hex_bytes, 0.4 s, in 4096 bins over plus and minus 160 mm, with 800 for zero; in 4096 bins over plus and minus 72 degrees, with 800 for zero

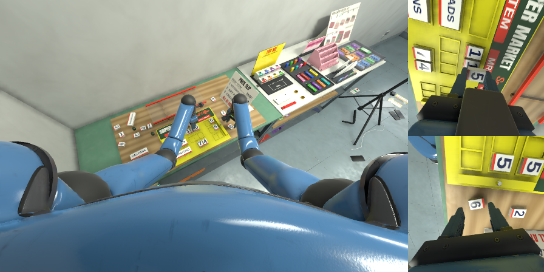R 187 781 484, 0 100 1, -71 0 71, 54. L -81 776 471, 0 100 -1, -52 0 85, 39. Base. Camera 1667, 0 90 44, 100 0 0

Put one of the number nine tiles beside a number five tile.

8008008008008008006DC3C074A8468007FC83AAEC800800800
